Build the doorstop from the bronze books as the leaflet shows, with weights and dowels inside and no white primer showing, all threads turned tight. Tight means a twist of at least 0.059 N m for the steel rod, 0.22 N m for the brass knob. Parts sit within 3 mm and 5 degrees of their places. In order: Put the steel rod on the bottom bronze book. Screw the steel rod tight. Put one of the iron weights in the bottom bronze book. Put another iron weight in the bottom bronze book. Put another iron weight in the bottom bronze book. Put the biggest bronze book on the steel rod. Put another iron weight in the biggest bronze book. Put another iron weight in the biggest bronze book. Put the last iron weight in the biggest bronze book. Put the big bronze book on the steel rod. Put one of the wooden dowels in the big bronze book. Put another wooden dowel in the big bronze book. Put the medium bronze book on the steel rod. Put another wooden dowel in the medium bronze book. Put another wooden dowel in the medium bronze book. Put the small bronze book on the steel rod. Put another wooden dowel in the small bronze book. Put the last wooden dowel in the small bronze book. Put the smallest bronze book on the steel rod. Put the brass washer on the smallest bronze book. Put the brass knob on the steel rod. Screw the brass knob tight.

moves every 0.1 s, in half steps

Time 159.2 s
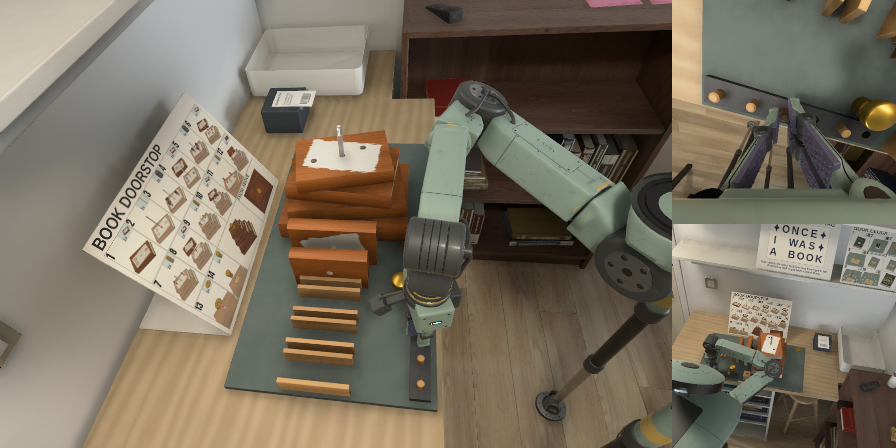C549 R521663326500600500484500599010e552615410

hold
hold
hold
hold
hold
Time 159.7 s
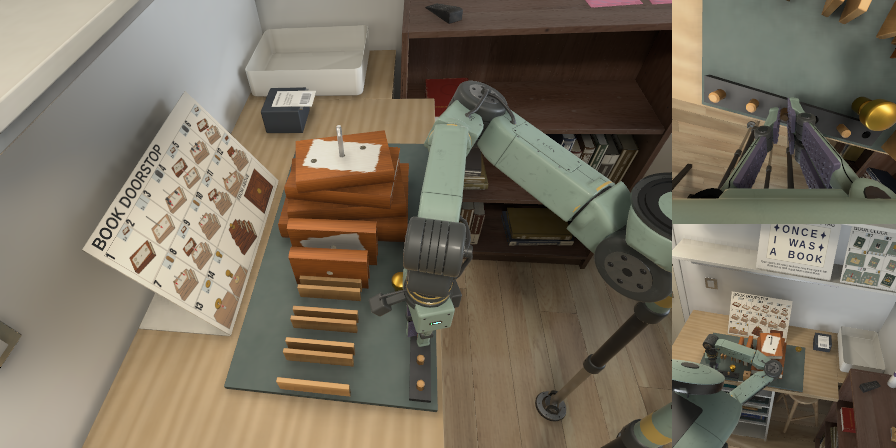C549 R521663326500600500484500599009e552615410

R500478500500502500500
R498452506500508500500
R487434525500518500500
R471428548500528500500
R459436570500534500500e553450517
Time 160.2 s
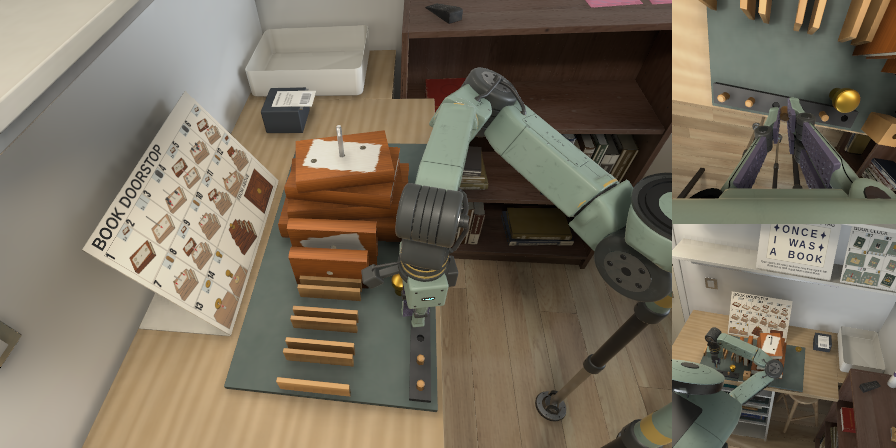C549 R518651331500600500497500600009e556608411

R451446582500536500500e557450518
R449452588500534500500
R449456590500532500500
R448458592502532501500
R447456591502534501500
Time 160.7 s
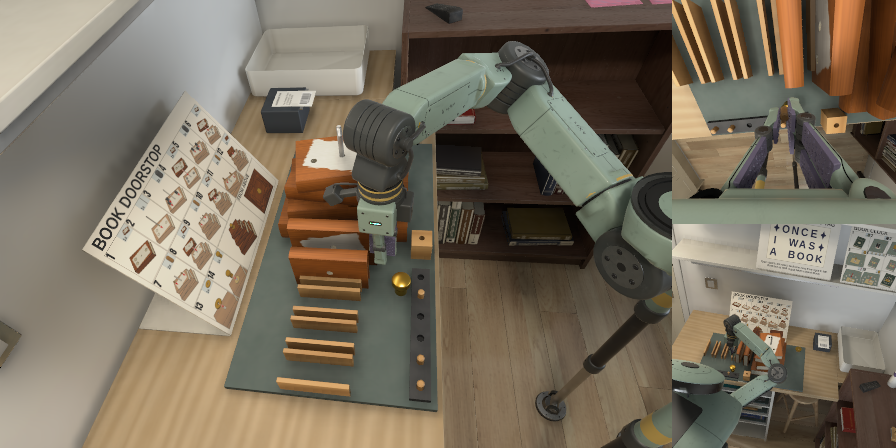C549 R504638354500600499528501596009e568600415

R448456589503532500500
R447458591503532500500
R448458589502532501500
R448458589502532501500
R447458591502532501500
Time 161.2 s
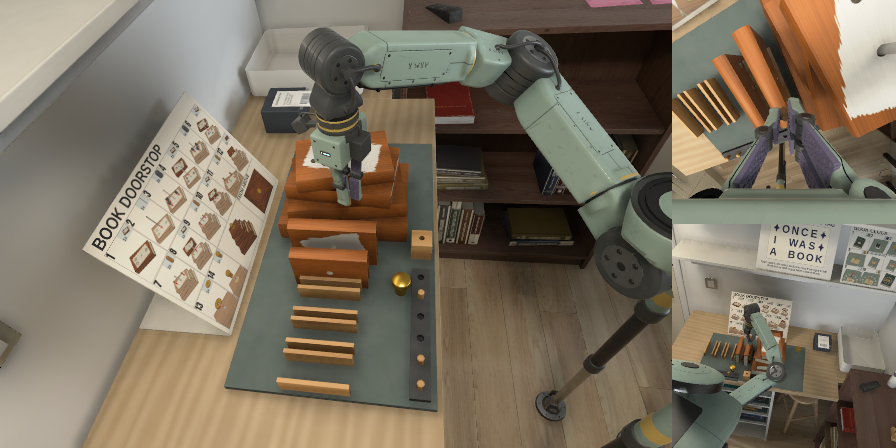C549 R491626379500600499555501583009e569595413

R447458591502534501500
R447460591502536501500
R449468588503538503500
R457490568504532501500
R468506552503526500500
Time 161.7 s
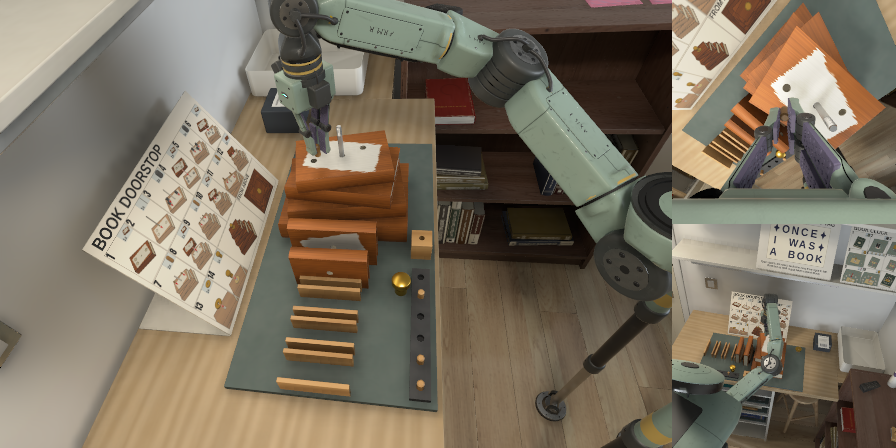C549 R478617402500600499579500562009e561591406

R480516528502516501500
R492516509502508501500
R499512502
R498506499502502501500
R498504499
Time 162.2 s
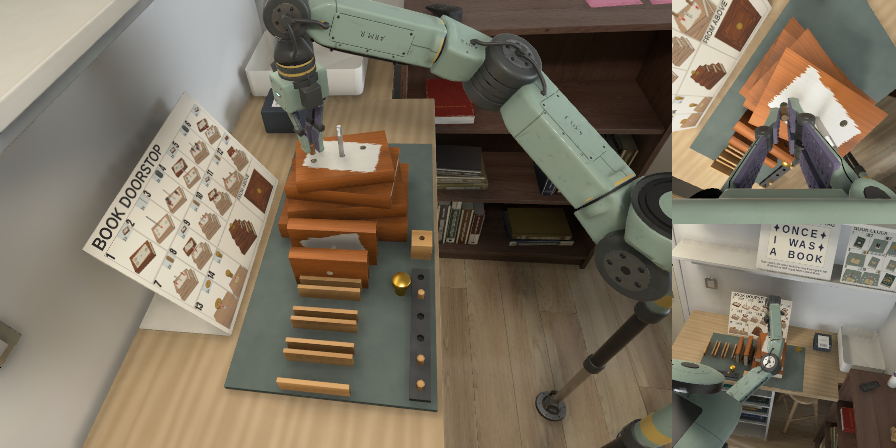C549 R475620406500600500584500555009e560593406

hold
hold
hold
R500512500
R500522500
R500524500
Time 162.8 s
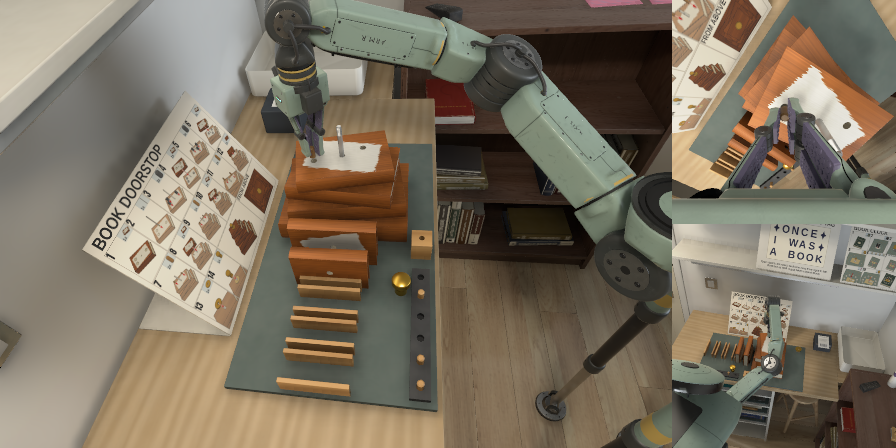C549 R475623405500600500584500554009e560594407

R500518500
R500516500
R500520500500500500514
hold
R501504498
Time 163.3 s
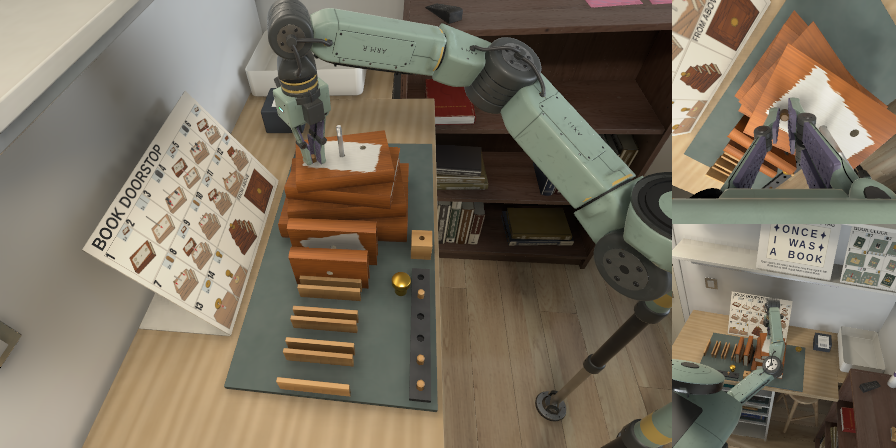C549 R475627405500600500584500555013e561596409

hold
R500500500
hold
hold
hold
R500478500500498500500
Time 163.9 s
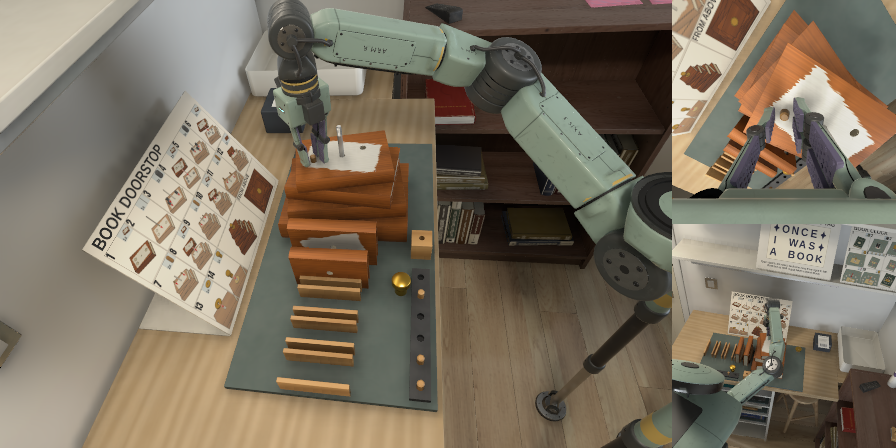C549 R476627405500600500584500555023e561596409

R504458493500492500500
R517456467500478500500e502488494
R529472439500466500500
R539498421500462500500
R545518410500464500500
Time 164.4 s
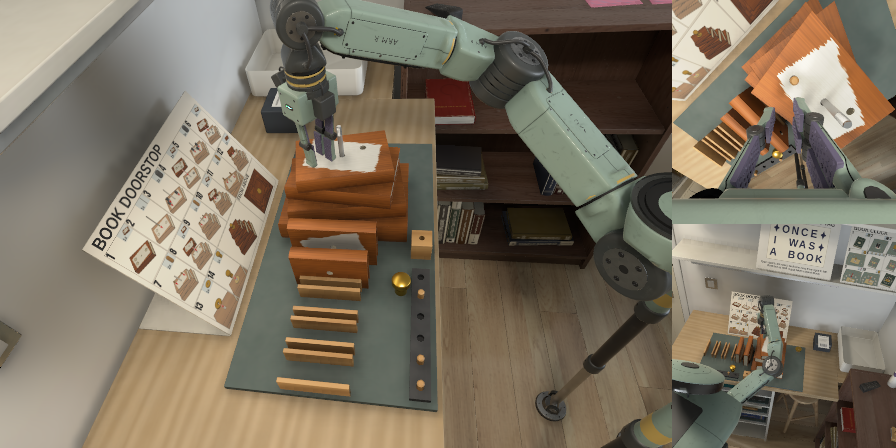C549 R481620394499600500570500572023e564593409

R546532409498466499500
R546536406500466497500
R545534407498468499500
R546536406498468499500
R547536407498468499500
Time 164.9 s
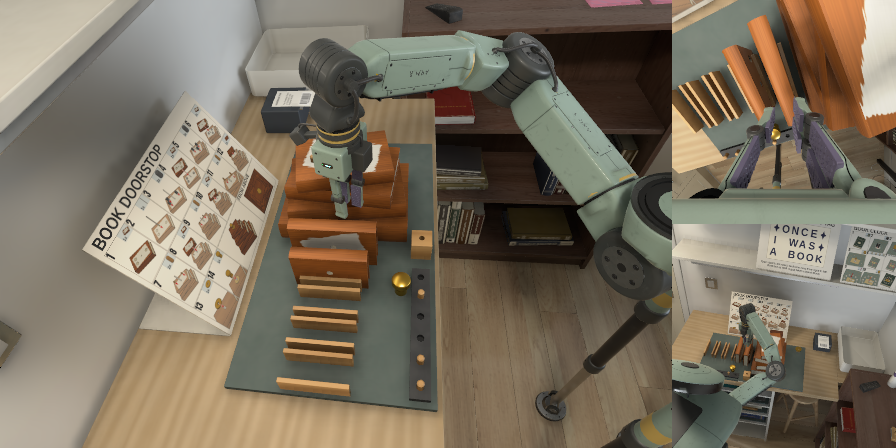C549 R493629369499600501545500589023e567596412

R546534409498468499500
R546536406498468499500
R545536407498468499500
R545536407498468499500e468516489
R546536406498466499500e461516484
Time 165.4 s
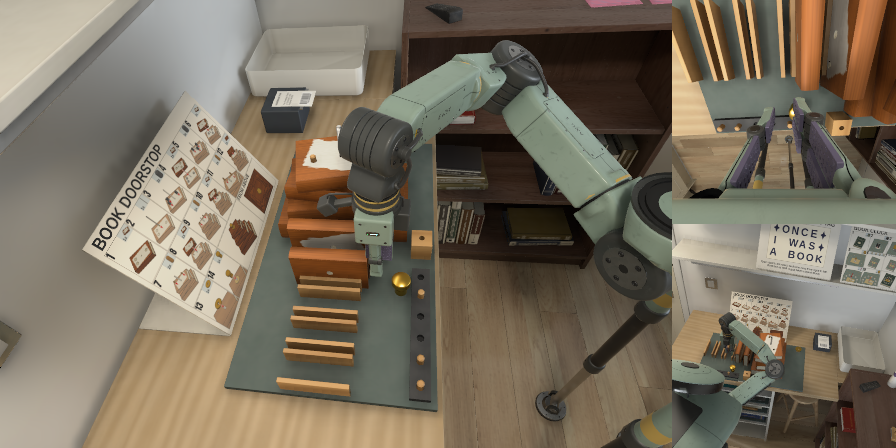C549 R505638344499600501516499599023e562599411

R545534407498468499500e459512477
R546538409498466499500
R544542415498466499500
R538546422498464499500
R528546440498472499500
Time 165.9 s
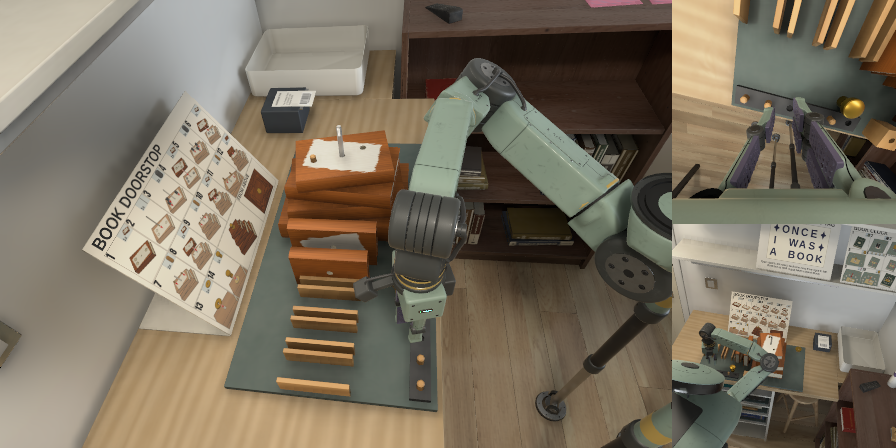C549 R517649320500600501484499599023e550602403

R517542467498482499500
R508532484497490500500
R502520494498494499500
R498508499
R500504500500498500500
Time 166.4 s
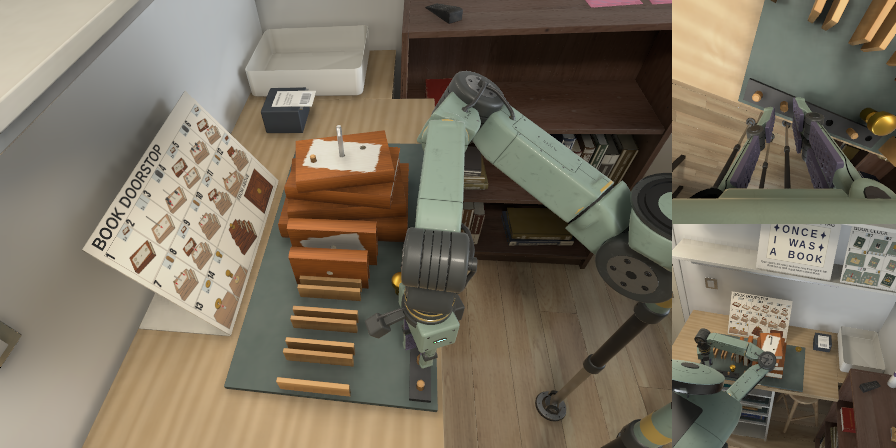C549 R519656316500600500474500597023e546605401

hold
hold
hold
R500516500
R501530498
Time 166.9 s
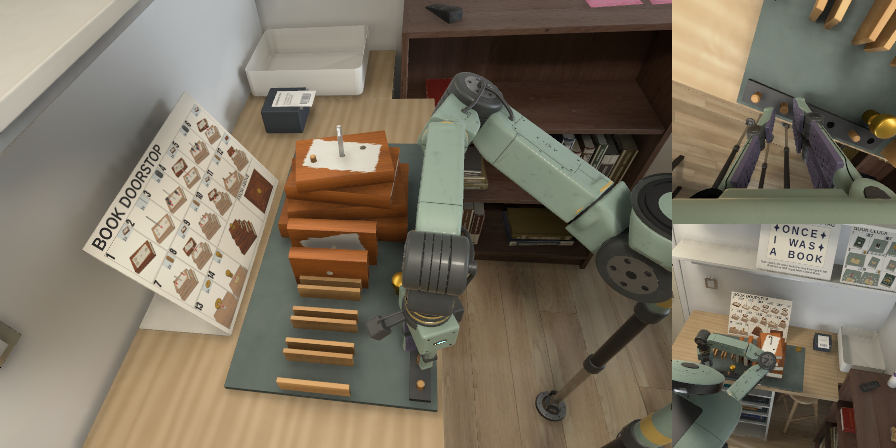C549 R519659316500600500474500596023e546605401

R501534498
R500528500
R500516500
hold
hold
R502500501500500500477
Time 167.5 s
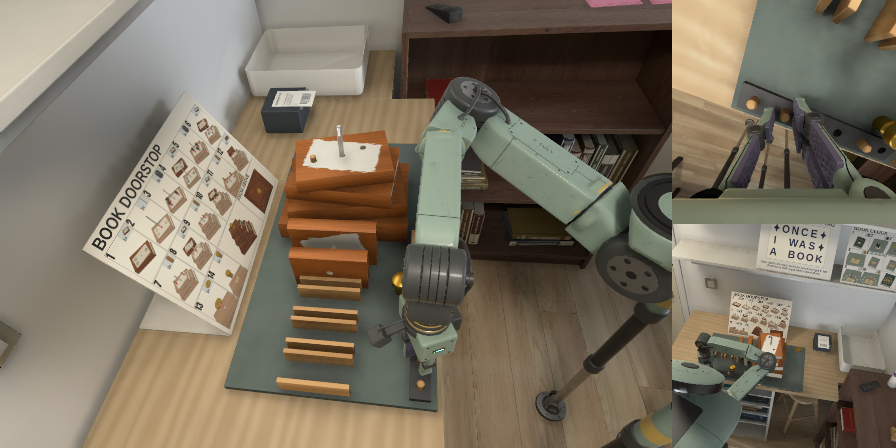C549 R519664315500600500474500596023e546608402

hold
R500500500
hold
hold
hold
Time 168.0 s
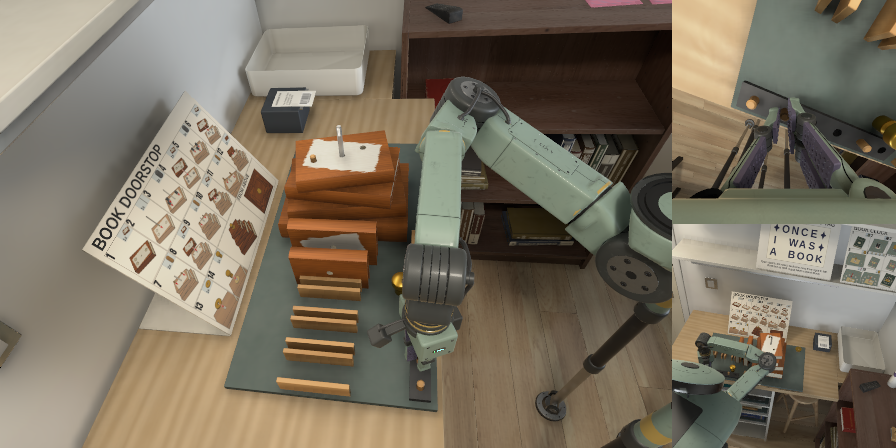C549 R519664315500600500474500596010e546608402

hold
hold
hold
hold
R500476500500502500500
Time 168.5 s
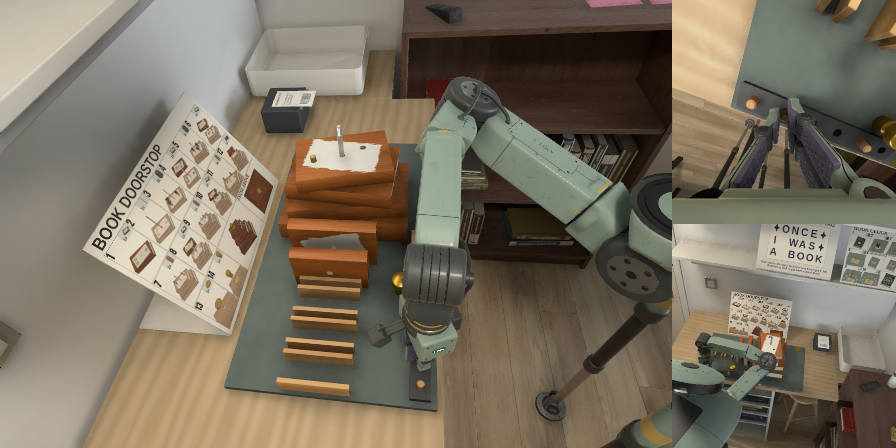C549 R519663315500600500474500597009e546608402

R500450503500506500500
R497428513500514500500e516472503
R494416529500520500500e527468511
R490416554500526500500e542470524
R485430575500528500500
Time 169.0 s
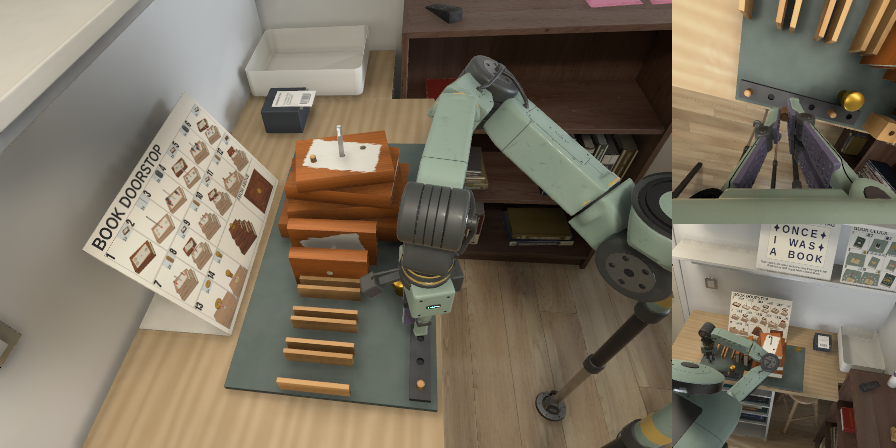C549 R518643324500600499491500600009e552600404

R481448593500528500500
R478460603501526498500
R479468604501524498500
R479468604503524500500
R479468602502522501500
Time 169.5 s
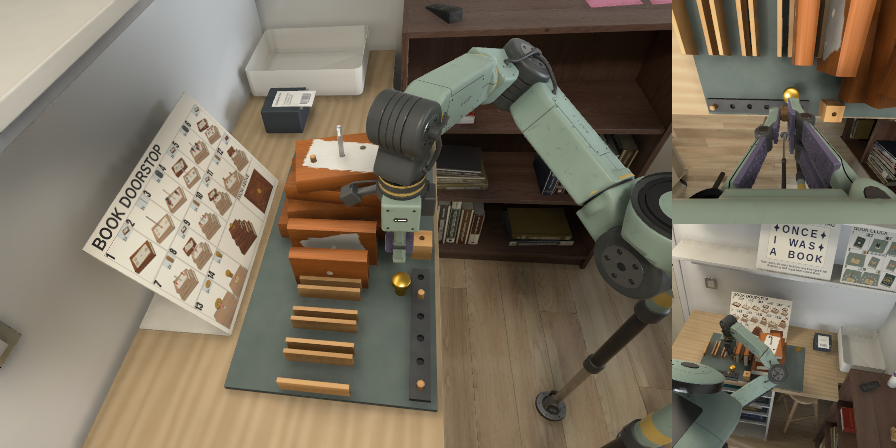C549 R512632351500600499514501599009e568600415

R479468604502524501500
R479470604501524498500e548486514
R479468604501524498500e550470505
R478468606502524501500e542474503
R478468606502524501500
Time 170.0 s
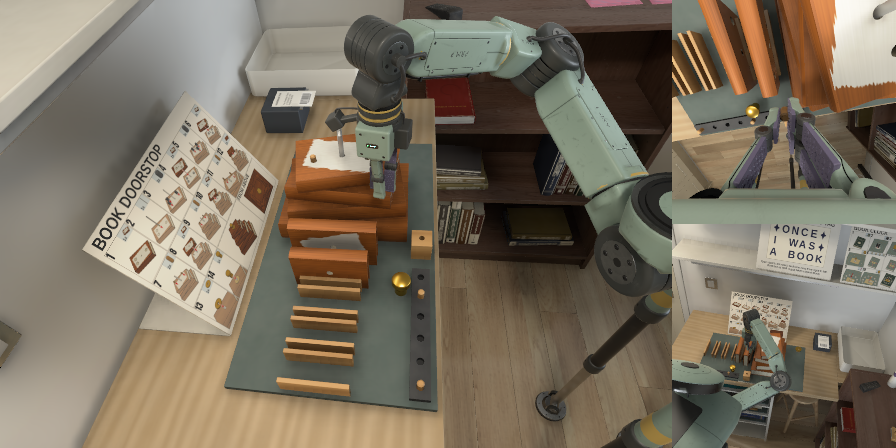C549 R507624379500600499536501593009e581596418

R478468606502524501500
R478468603503524500500
R478472603503526500500
R479480602503526500500
R482496586502524501500
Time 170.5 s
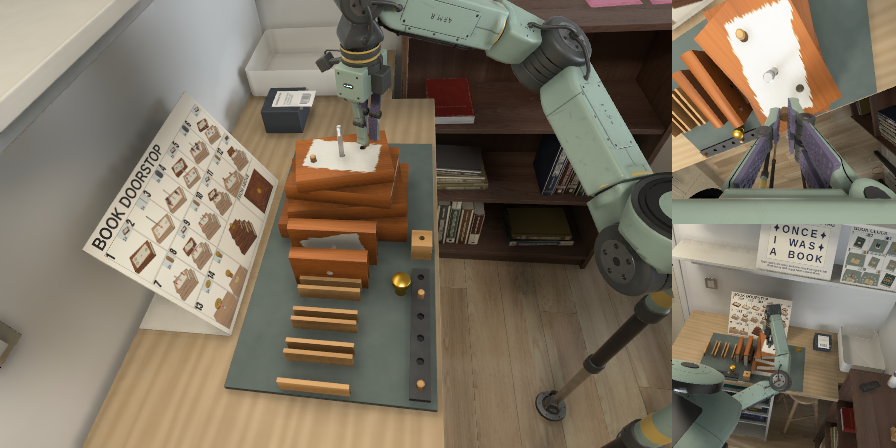C549 R502616407500600499556501583009e583593417

R488512560502518501500
R492520532502512501500
R496518512502506501500
R499512502
hold
